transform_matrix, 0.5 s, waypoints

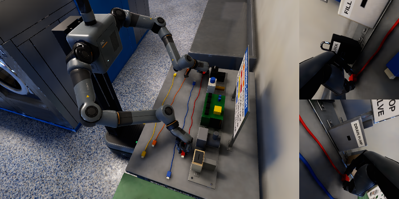R 631 -398 24, 4 -56 -82, 98 -13 14, 5, tips 16 31 123, 25 59 125, 6 44 66, -13 40 58. L 669 238 21, 9 55 -83, -99 -4 -14, 4, tips 16 -33 123, 25 -60 125, 6 -45 64, -13 -42 57. Camera 674 -764 844, -29 61 -74, 95 30 -13
right matrix: 0.187 0.982 0.037 0.631 0.814 -0.134 -0.565 -0.398 -0.549 0.136 -0.825 0.024; gripper: 0.005; thumb: 0.016 0.031 0.123; index: 0.025 0.059 0.125; middle: 0.006 0.044 0.066; ring: -0.013 0.040 0.058
left matrix: 0.113 -0.989 0.094 0.669 -0.834 -0.043 0.550 0.238 -0.540 -0.141 -0.830 0.021; gripper: 0.004; thumb: 0.016 -0.033 0.123; index: 0.025 -0.060 0.125; middle: 0.006 -0.045 0.064; ring: -0.013 -0.042 0.057

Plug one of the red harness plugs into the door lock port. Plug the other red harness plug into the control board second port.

right matrix: 0.007 0.985 0.170 0.603 0.836 0.087 -0.542 -0.354 -0.549 0.146 -0.823 0.075; gripper: 0.000; thumb: 0.018 0.044 0.120; index: 0.024 0.047 0.120; middle: 0.006 0.045 0.064; ring: -0.013 0.042 0.056
left matrix: -0.106 -0.962 0.251 0.668 -0.835 0.223 0.503 0.236 -0.540 -0.156 -0.827 0.035; gripper: 0.000; thumb: 0.019 -0.045 0.119; index: 0.024 -0.048 0.120; middle: 0.006 -0.045 0.063
